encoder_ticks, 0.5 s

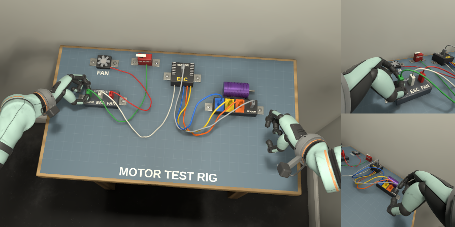R joints 116 91 -75 114 -104 65 -137, 568 -199 160, 4 40 -92, 100 4 6, 16, tips 14 19 91, 14 59 92, 5 36 62. L joints 88 75 -70 76 141 -40 26, 705 245 40, 1 -73 -68, -100 2 -3, 4, tips 16 -26 91, 16 -48 92, 6 -38 53. Torso joints 112. Base. Camera 343 9 979, 31 1 -95, 3 -100 -1
3366,3084,1193,3347,866,2783,488,16,14,19,91,14,59,92,5,36,62,3054,2896,1254,2909,3652,1595,2342,4,16,-26,91,16,-48,92,6,-38,53,112,0,0,2048

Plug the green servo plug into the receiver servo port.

3367,3083,1193,3345,866,2784,487,17,15,19,91,13,59,92,5,36,62,3017,2880,1293,2890,3679,1585,2272,0,19,-53,72,21,-24,71,6,-38,53,111,0,0,2048
